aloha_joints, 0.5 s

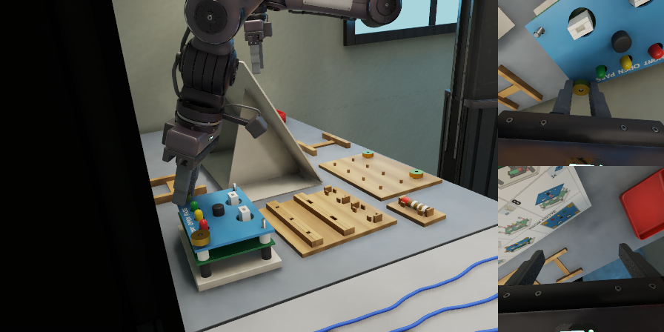R joints 0 -7 -9 106 -22 -108 30, 429 -111 212, 0 0 -100, 0 -100 0, 110. L joints 41 59 -75 71 -36 -11 -98, 517 414 80, 34 -5 -94, 14 99 0, 23. Torso joints 931. Base. Camera 334 938 322, 13 -93 -36, -99 -10 -9
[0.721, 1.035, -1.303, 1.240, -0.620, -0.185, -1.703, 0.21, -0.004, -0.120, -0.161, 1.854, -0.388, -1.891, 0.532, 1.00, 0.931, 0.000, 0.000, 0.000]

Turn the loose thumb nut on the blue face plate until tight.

[0.889, 0.970, -1.478, 0.997, -0.736, 0.211, -2.428, 0.35, -0.007, -0.119, -0.162, 1.859, -0.389, -1.892, 0.532, 1.00, 0.931, 0.000, 0.000, 0.000]
